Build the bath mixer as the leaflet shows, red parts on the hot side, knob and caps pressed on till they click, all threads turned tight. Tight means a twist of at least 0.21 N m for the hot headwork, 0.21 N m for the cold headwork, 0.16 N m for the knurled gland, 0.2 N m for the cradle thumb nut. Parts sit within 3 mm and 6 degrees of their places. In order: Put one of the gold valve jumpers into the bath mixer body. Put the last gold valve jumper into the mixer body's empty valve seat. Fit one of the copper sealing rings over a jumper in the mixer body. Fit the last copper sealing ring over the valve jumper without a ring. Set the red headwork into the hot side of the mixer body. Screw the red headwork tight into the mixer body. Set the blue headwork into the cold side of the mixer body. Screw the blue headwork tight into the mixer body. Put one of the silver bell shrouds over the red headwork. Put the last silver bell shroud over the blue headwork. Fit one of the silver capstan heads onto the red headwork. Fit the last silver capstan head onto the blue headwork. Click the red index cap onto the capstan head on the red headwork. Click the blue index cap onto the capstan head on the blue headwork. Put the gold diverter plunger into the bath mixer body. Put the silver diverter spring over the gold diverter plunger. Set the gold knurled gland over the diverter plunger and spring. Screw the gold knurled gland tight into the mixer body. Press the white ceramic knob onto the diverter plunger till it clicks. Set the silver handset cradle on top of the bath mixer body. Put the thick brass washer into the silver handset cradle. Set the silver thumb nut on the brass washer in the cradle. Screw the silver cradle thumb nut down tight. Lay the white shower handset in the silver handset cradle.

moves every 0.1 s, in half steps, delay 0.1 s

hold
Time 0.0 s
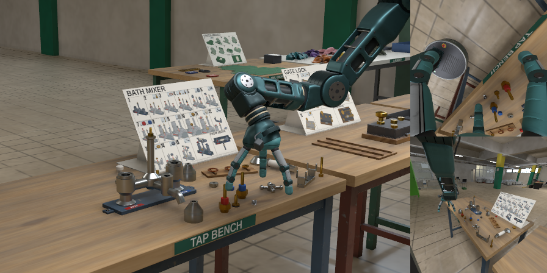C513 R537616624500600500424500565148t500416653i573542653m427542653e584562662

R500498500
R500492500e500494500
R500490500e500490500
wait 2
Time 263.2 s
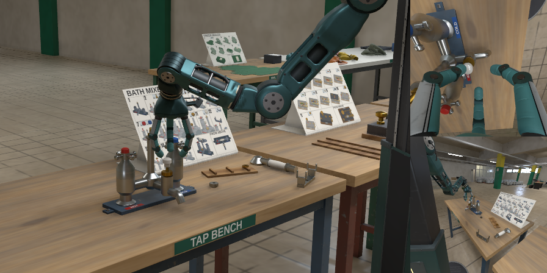C513 R479604659501600500510500401064t500459657i535520657m465520657e544565639

Ri532518495m468518495
Rt500479495
hold
hold
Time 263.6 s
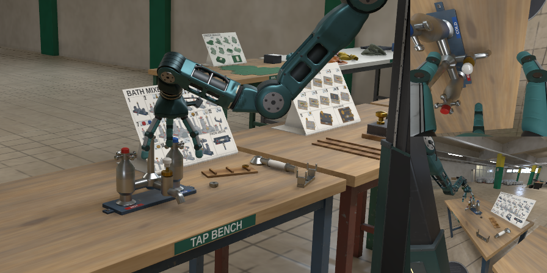C513 R479604659501600500510500401148t500417653i572542653m428542653e544565639

hold
R520508503501492497500t500507500i498499500m502499500
R545516508501484497500t500514500i493496500m507496500
R572520517501476497500i490494500m510494500
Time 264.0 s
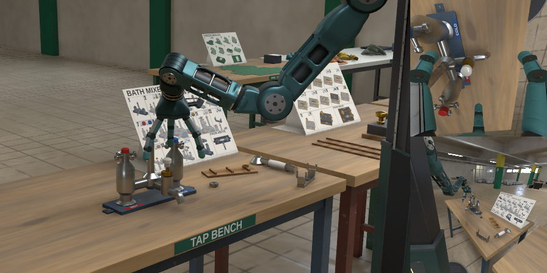C513 R482605660502600501514500401148t500418653i572541653m428541653e545566639

R588516526502472499500t500509499i491495499m509495499
R595516536501470502500t500506499i491495499m509495499
R594516545499472503500t500505500i491495500m509495500
R588518552499472503500t500505500i490494500m510494500
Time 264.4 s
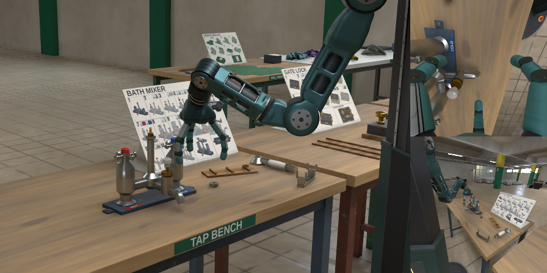C513 R500609666501600501533501406121t500431652i560534652m440535652e563576640

R583520556499474503500t500506500i489494500m511494500
R579524561497476503500t500507500i490494500m510494500
R576528565496476501500t500508500i490494500m510494500
R572532566498476501500t500508500i490494500m511494500
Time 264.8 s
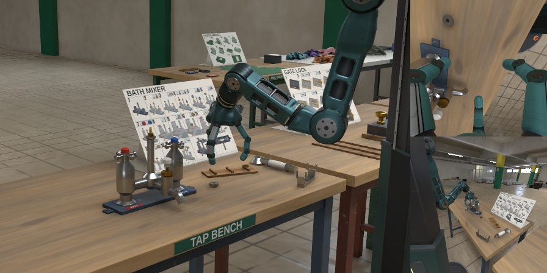C513 R517613678498600499550500414098t500438652i548528653m452528652e582582641

R567534563502476499500t500508500i490494496m510494496
R558534552503480497500t500508500i490494492m510494492
R544528535503484497500t500508500i490494488m510494487
R524516519503490497500t500511498i493496490m507496490
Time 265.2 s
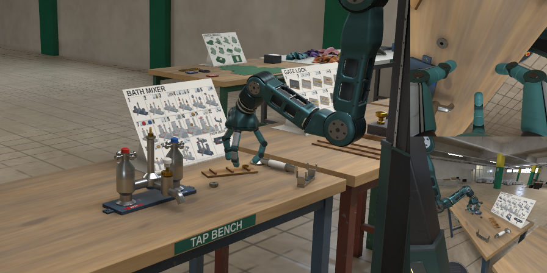C513 R531620690500600499564499423072t500448652i535520647m465520647e592583640

Rt500512493m504498493
Rt500511490i497498495m503498496
R500500500t500511487m502499497
R500500500t500509495i495497497m505497497
